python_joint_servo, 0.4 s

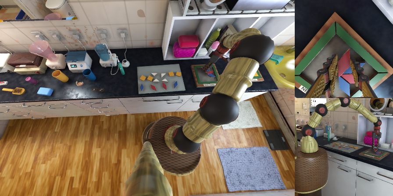R joints 25 33 25 67 0 54 -79, 667 -293 57, 0 0 -100, 81 -58 0, 31. Torso joints 247. Camera 35 193 812, 36 3 -93, 9 -100 0
arm.servo_j([0.434, 0.585, 0.435, 1.175, 0.005, 0.945, -1.384])
arm.gripper.move(0.031)
torso.move(0.247)

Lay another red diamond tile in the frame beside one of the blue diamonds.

arm.servo_j([0.432, 0.582, 0.436, 1.178, 0.005, 0.943, -1.381])
arm.gripper.move(0.027)
